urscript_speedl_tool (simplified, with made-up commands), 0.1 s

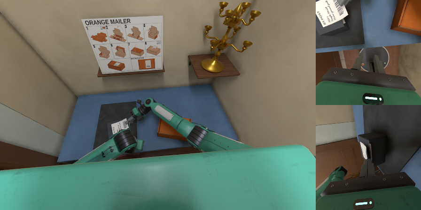R -208 736 353, -79 43 -44, 37 90 21, 0. L -124 677 184, 2 98 18, 99 0 -15, 34. Base. Head -5 56. Camera 1702, 0 83 56, 100 0 0

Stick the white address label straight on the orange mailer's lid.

right: speedl(in_tool([-0.004, -0.095, -0.108, 0.00, 0.00, 0.00]), a=5)
right: rq_move(254)
left: speedl(in_tool([0.000, 0.000, 0.000, 0.00, 0.00, 0.00]), a=5)
left: rq_move(177)
set_base([0.000, 0.000, 0.00])
set_head([0.00, 0.00])
